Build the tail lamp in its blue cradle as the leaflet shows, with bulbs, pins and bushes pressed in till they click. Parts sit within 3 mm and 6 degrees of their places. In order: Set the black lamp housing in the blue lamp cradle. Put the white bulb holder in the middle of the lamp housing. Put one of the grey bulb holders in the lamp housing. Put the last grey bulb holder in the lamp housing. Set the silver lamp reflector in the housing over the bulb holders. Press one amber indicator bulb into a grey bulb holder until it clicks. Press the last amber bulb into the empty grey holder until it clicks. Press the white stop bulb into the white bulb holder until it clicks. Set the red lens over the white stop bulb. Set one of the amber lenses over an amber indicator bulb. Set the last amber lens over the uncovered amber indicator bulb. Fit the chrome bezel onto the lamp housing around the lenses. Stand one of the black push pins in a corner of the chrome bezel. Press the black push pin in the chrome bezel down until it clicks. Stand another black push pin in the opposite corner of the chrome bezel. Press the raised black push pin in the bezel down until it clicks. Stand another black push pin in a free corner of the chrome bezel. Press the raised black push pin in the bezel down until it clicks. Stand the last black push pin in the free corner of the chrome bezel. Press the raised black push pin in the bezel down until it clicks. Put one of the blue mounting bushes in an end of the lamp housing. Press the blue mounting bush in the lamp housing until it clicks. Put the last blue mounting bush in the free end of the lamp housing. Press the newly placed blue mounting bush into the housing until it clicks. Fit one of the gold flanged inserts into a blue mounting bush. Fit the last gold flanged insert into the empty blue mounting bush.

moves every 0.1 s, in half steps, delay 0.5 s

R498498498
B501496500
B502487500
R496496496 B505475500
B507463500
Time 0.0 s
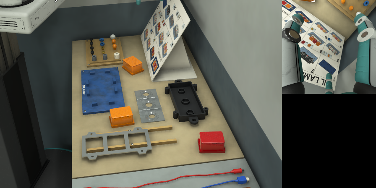C534 R498659675500600500524500597158t500410647i585472647m553573647r447573647l415472647e427538630

B509453500
B510445500
B512440501
B512438501
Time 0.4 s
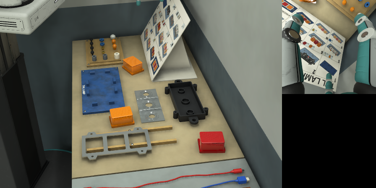C534 R498659672500600500524501597158t500410647i585472647m553573647r447573647l415472647e427538628

B512438500
B511441500
B510447500
B508455500
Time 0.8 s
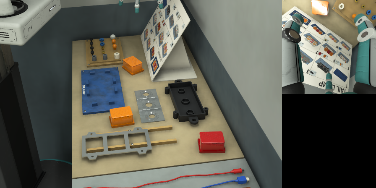C534 R496659646500600500524500597158t500410647i585472647m553573647r447573647l415472647e425537601

B507465500
B505477500
B502489500
hold
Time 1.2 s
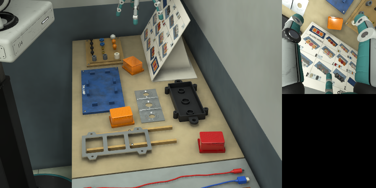C534 R495659623500600500524500597158t500410647i585472647m553573647r447573647l415472647e425538581

hold
hold
hold
hold
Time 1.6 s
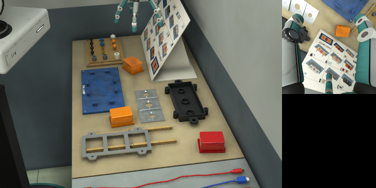C534 R495659609500600500524500597158t500410647i585472647m553573647r447573647l415472647e424538565

hold
hold
hold
R509508482500504500500t500503500i497501500m498498500r502498500l503501500
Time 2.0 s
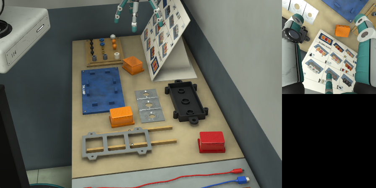C534 R495659610500600500524500597158t500410647i585472647m553573647r447573647l415472647e424538565

R522520465500508500500t500506500i494502500m496495500r504495500l506502500
R539534446500520500500t500509500i492503500m495493500r505493500l508503500
R550544433500532500500t500510500i491503500m494492500r506492500l509503500
R554550423500544500500t500509500i490503500m494492500r506492500l510503500
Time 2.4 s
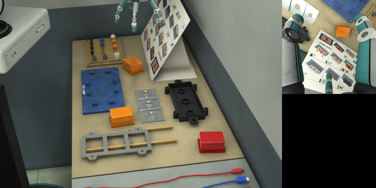C534 R495659609500600500524500597158t500410647i585472647m553573647r447573647l415472647e424538564

R557550419500552498500t500507500i490503500m494491500r506491500l510503500
R557550419500556498500t500505500i490503500m494491500r506491500l510503500
R557550421500558498500t500505500i490503500m494491500r506491500l510503500
R556554423498560498500t500506500i490503500m494491500r506491500l510503500
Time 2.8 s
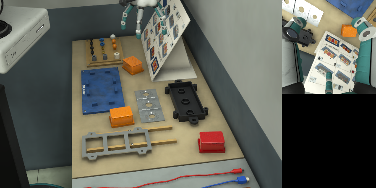C534 R501665601499600500535500594147t500418647i578475647m548566647r452566647l422475647e428540563

R554558423498560498500t500507500i490503500m494492500r506492500l510503500
R550566429500556498500t500508500i496502500m497497500r503497500l504501500
R546572434500552498500t500509500i496502500m498497500r502497500l504502500
R537582448500546498500t500498500i498501500l502501500
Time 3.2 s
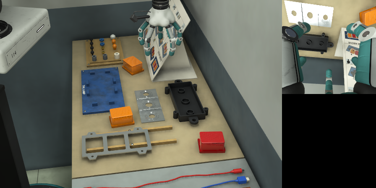C534 R514676584499600500568500573124t500428647i566479647m540556647r460556647l434479647e439548558

R526586463500536498500t500505499i486505498m491488498r509488498l514505498
R511570481500522500500t500500499i499500500m499499500r501499500l501500500
R502548492500512498500t500504500i502499500
R498524498t500503500
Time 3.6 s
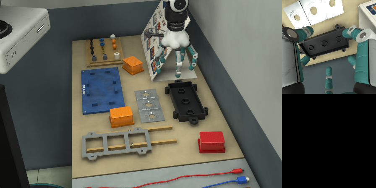C534 R527690568500600500593500537105t500437647i556482647m535548647r465548647l444481647e450559552

hold
hold
hold
hold
